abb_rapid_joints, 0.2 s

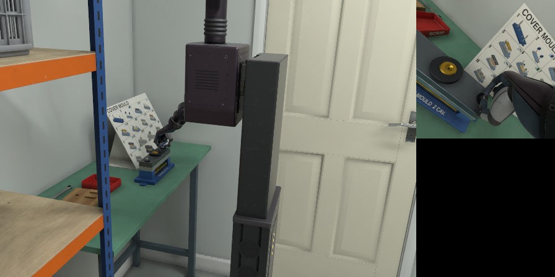R joints 7 79 -47 87 60 -15 23, 393 -459 93, -1 -1 -100, 100 -1 -1, 2, tips 15 29 90, 16 50 92, 5 37 53, -8 34 48, -18 34 43. Torso joints 810. Base. Camera -247 1107 663, 25 -92 -30, -96 -28 4
MoveAbsJ [6.5,78.9,-46.6,86.9,60.0,-14.8,23.1], vmax, fine, tool0;
g_MoveTo 2.3;
Set_thumb [14.6,28.6,89.9];
Set_index [16.2,49.6,91.9];
Set_middle [5.4,37.5,52.8];
Set_ring [-8.1,34.3,48.1];
Set_little [-18.0,33.9,43.2];
Set_torso [810.3];
Set_base [0.0,0.0,0.0];

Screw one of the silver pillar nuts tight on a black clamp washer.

MoveAbsJ [-1.7,77.3,-36.7,90.1,40.5,-20.5,46.3], vmax, fine, tool0;
g_MoveTo 0.0;
Set_thumb [15.6,35.3,87.1];
Set_index [17.1,40.9,87.4];
Set_middle [5.4,37.4,52.8];
Set_ring [-8.2,34.5,47.9];
Set_little [-17.6,33.7,43.3];
